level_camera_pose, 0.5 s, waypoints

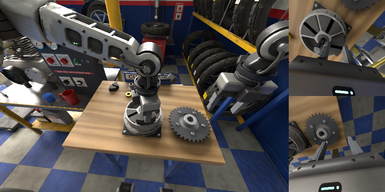R 262 276 216, 0 100 0, 99 0 -17, 66. L 6 317 220, -1 100 0, 21 0 -98, 38. Base. Head 6 45. Camera 427, 0 71 70, 100 0 0
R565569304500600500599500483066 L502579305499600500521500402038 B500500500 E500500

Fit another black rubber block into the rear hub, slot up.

L502583305499600499521500402028 E499500
